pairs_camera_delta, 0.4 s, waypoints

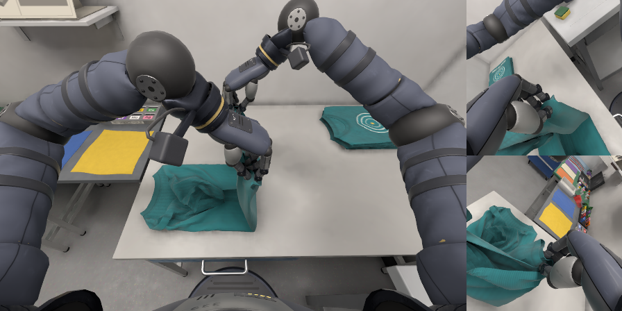R 16 -115 461, -1 64 77, -100 2 -3, 0, tips 15 51 120, 22 59 127, 3 57 126, -13 49 122, -27 51 109. L 25 36 338, 0 65 76, -100 3 -2, 0, tips 21 -50 119, 25 -62 126, 5 -53 123, -12 -52 122, -27 -54 109. Base. Head 0 50. Camera 1384, 0 -64 -77

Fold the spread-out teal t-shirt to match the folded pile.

R: position x=+37 y=+2 z=-2 rotation rx=-0.5 ry=+2.8 rz=+2.6 thumb thumb_x=+6 thumb_y=+28 thumb_z=-19 index index_x=-3 index_y=-29 index_z=-14 middle middle_x=+2 middle_y=-13 middle_z=-6 ring ring_x=+0 ring_y=+1 ring_z=+0 little little_x=+0 little_y=+0 little_z=+0 | L: position x=+24 y=+1 z=-2 rotation rx=+0.0 ry=+2.4 rz=+2.9 thumb thumb_x=+0 thumb_y=-27 thumb_z=-17 index index_x=-6 index_y=+27 index_z=-12 middle middle_x=+0 middle_y=+7 middle_z=-4 ring ring_x=+0 ring_y=+0 ring_z=+0 little little_x=+0 little_y=+0 little_z=+0 | base forward=+0 left=+0 turn_left=+4.1
